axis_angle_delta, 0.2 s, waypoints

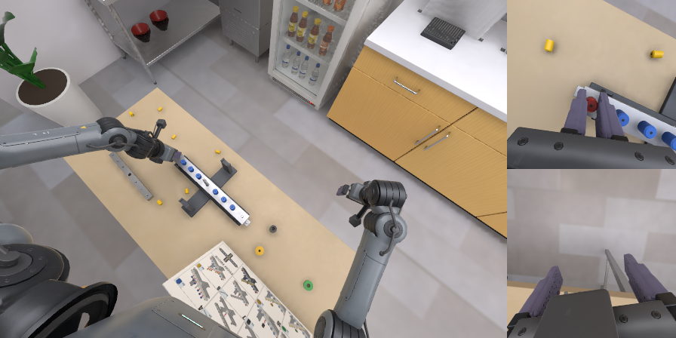R 520 -213 963, 21 0 -98, 0 -100 0, 94. L 398 463 929, 35 0 -94, -1 -100 0, 18. Base. Head 26 69. Camera 211 25 1687, 33 16 -93, 44 -90 0

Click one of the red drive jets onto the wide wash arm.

right position: -0.1 -0.1 0.1
left position: 0.1 0.0 0.0; rotation: -0.60 0.80 0.07 0.4; gripper: 3.1
base: 0.0 0.0 0.0
